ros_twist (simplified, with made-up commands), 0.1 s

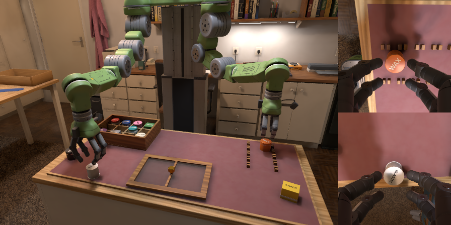R 695 -144 911, 3 1 -100, 2 100 1, 38, tips 18 -27 147, 18 27 147, -18 27 147, -18 -27 147. L 357 460 911, 0 0 -100, 100 -2 0, 38, tips 18 27 146, 18 -27 147, -18 -27 147, -18 26 146. Base. Camera 1261 340 1374, -87 -29 -40, -30 95 -3

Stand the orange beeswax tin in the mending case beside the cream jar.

right_twist: {linear: {x: -0.005, y: -0.007, z: -0.105}, angular: {x: 0.00, y: 0.00, z: 0.00}}
right_gripper: {position: 0.038}
right_thumb: {thumb_x: 0.000, thumb_y: 0.000, thumb_z: 0.000}
right_index: {index_x: 0.000, index_y: 0.000, index_z: 0.000}
right_middle: {middle_x: 0.000, middle_y: 0.000, middle_z: 0.000}
right_ring: {ring_x: 0.000, ring_y: 0.000, ring_z: 0.000}
left_twist: {linear: {x: 0.000, y: 0.000, z: 0.000}, angular: {x: 0.00, y: 0.00, z: 0.00}}
left_gripper: {position: 0.038}
left_thumb: {thumb_x: 0.000, thumb_y: 0.000, thumb_z: 0.000}
left_index: {index_x: 0.000, index_y: 0.000, index_z: 0.000}
left_middle: {middle_x: 0.000, middle_y: 0.000, middle_z: 0.000}
left_ring: {ring_x: 0.000, ring_y: 0.000, ring_z: 0.000}
cmd_vel: {linear: {x: 0.000, y: 0.000}, angular: {z: 0.00}}
